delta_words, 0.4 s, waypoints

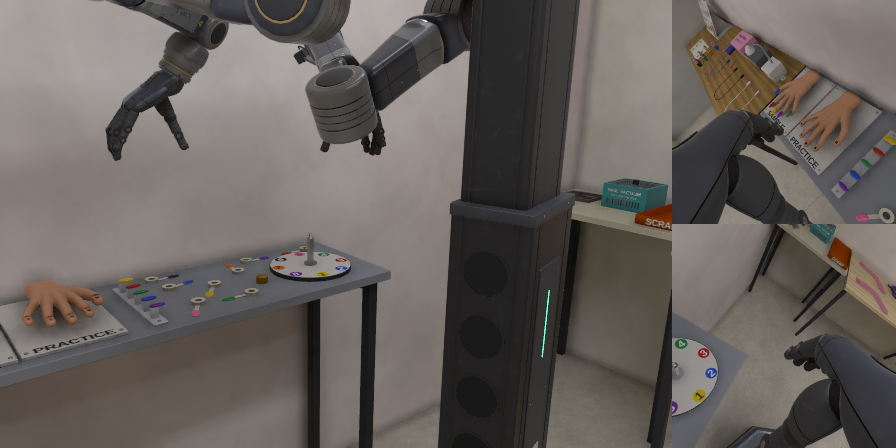R 27 171 1274, -14 99 2, 79 10 60, 96, tips 15 -12 123, 21 106 124, 4 106 125, -13 107 122, -28 104 102. L -333 152 1097, 4 99 11, 92 -8 39, 96, tips 15 12 123, 21 -106 124, 4 -106 125, -13 -107 122, -28 -104 102. Base. Camera 1213, 0 26 97, 100 -1 0

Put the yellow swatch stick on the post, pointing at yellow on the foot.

R right 1 near 1 L right 1 up 1 near 1 B508501487
